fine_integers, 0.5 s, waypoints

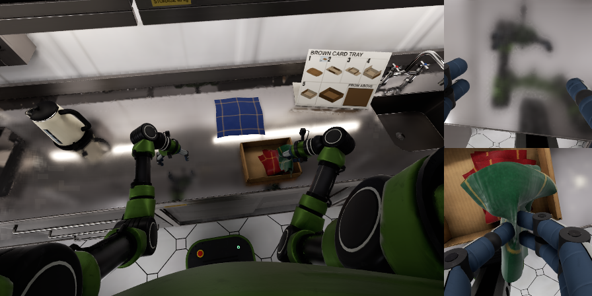R 423 -357 170, 21 -4 -98, -18 -98 0, 0, tips 0 -11 145, 12 5 147, -12 7 147. L 529 151 82, 0 4 -100, 0 -100 -4, 100, tips 0 59 146, 12 -58 147, -12 -58 147. Base. Camera 98 -10 927, 48 -7 -88, -15 -99 0
42330,-35698,16972,30862,-2865,3417,24,0,-1140,14526,1151,529,14704,-1151,659,14696,52860,15090,8227,-31012,-29,-3,9977,0,5911,14556,1151,-5786,14658,-1152,-5767,14655,0,0,0

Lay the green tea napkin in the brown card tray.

42574,-35468,15286,30979,-2360,3232,0,0,1895,12656,1151,-1908,13270,-1152,-1826,13320,52869,15103,8221,-31017,-28,-3,10005,0,5936,14552,1152,-5821,14653,-1152,-5802,14650,-5,-2,0
